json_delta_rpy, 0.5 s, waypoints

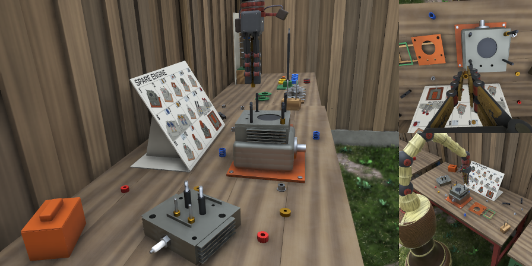R 584 -132 236, 0 -1 -100, 0 100 -1, 9. Base. Camera 446 755 381, 32 -89 -33, -95 -31 -7

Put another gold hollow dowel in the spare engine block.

{"arm": {"position": {"x": -12.0, "y": 17.1, "z": -6.0}, "rotation": {"roll": 0.4, "pitch": 0.4, "yaw": 0.4}, "grip": 0.06}, "base": {"forward": -0.3, "left": -0.1, "turn_left": 0.0}}
